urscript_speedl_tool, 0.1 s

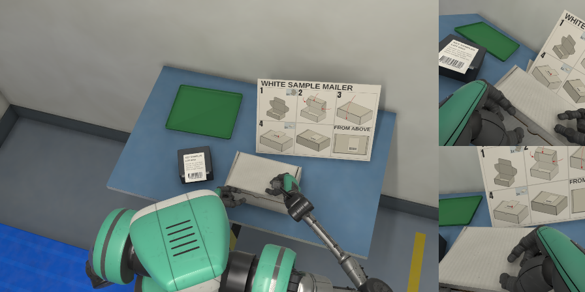R 21 1599 790, -63 73 27, 46 7 89, 9, tips 16 30 124, 15 65 126, 7 43 74, -10 40 66, -21 39 60. L -84 1601 759, 80 53 28, 41 -15 -90, 11, tips 15 -30 124, 15 -67 126, 7 -43 74, -10 -40 66, -21 -39 59. Base. Camera 1716, -8 85 51, 100 10 0

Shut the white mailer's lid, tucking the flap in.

speedl(in_tool([-0.042, -0.010, 0.045, -0.13, 0.02, -0.13]), a=5) # right
rq_move(221) # right
set_thumb([0.000, 0.000, 0.000]) # right
set_index([0.000, 0.000, 0.000]) # right
set_middle([0.000, 0.000, 0.000]) # right
set_ring([0.000, 0.000, 0.000]) # right
set_little([0.000, 0.000, 0.000]) # right
speedl(in_tool([-0.016, -0.040, -0.045, 0.01, 0.15, -0.67]), a=5) # left
rq_move(230) # left
set_thumb([0.000, 0.000, 0.000]) # left
set_index([0.000, 0.000, 0.000]) # left
set_middle([0.000, 0.000, 0.000]) # left
set_ring([0.000, 0.000, 0.000]) # left
set_little([0.000, 0.000, 0.000]) # left
set_base([0.000, 0.000, 0.00])
